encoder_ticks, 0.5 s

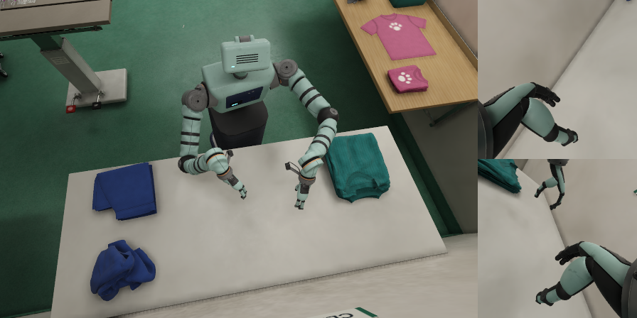R joints 59 36 -4 115 99 -139 67, 545 -187 202, 8 -3 -100, 89 45 6, 65, tips 13 0 105, 18 78 106, 3 78 105. L joints 93 37 -53 74 89 -88 56, 666 46 192, 0 0 -100, -92 40 0, 60, tips 13 -3 104, 18 -75 106, 3 -76 105. Torso joints 177. Base. Camera 773 -260 1147, -35 13 -93, 34 94 0
2716,2453,2006,3362,3177,468,2810,65,13,0,105,18,78,106,3,78,105,3111,2472,1443,2886,3064,1046,2688,60,13,-3,104,18,-75,106,3,-76,105,177,0,0,2048

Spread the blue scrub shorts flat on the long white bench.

2716,2454,2007,3363,3178,468,2811,65,13,0,105,18,78,105,3,78,105,3112,2473,1443,2888,3063,1046,2690,60,13,-3,104,18,-75,105,3,-75,105,177,-28,-162,2009
